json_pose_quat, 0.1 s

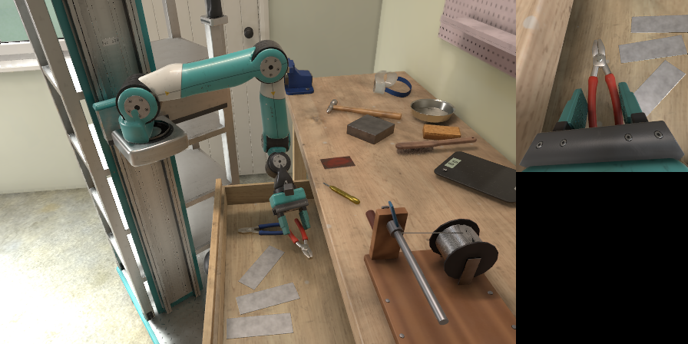R 585 138 100, 71 -23 -66, -31 -95 0, 49. Camera 1165 -359 804, -69 46 -56, 58 81 -6
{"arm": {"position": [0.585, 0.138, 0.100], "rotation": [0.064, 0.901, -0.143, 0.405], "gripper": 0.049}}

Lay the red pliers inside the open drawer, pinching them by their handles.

{"arm": {"position": [0.598, 0.136, 0.059], "rotation": [0.059, 0.902, -0.140, 0.403], "gripper": 0.040}}
